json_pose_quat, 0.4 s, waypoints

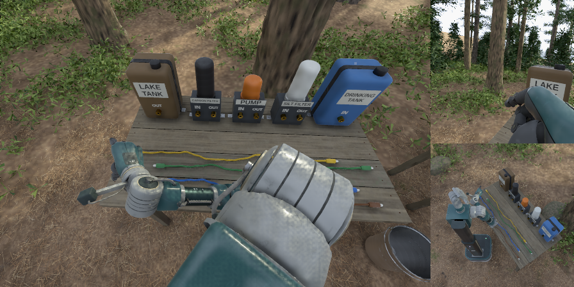R 500 -77 996, 70 19 -69, 63 -63 46, 72, tips 15 -12 123, 15 105 124, 6 44 74, -10 40 66, -22 39 60. Base. Head -53 56. Camera 95 -60 1461, 34 -45 -83, -80 -60 0
{"arm": {"position": [0.500, -0.077, 0.996], "rotation": [0.085, 0.817, 0.423, 0.383], "gripper": 0.072, "thumb": [0.015, -0.012, 0.123], "index": [0.015, 0.105, 0.124], "middle": [0.006, 0.044, 0.074], "ring": [-0.010, 0.040, 0.066], "little": [-0.022, 0.039, 0.060]}, "base": [0.000, 0.000, 0.000], "head": [-0.924, 0.976]}

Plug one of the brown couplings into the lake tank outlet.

{"arm": {"position": [0.438, -0.058, 0.923], "rotation": [-0.084, 0.906, 0.249, 0.331], "gripper": 0.071, "index": [0.016, 0.106, 0.124], "ring": [-0.010, 0.040, 0.067], "little": [-0.021, 0.039, 0.060]}}
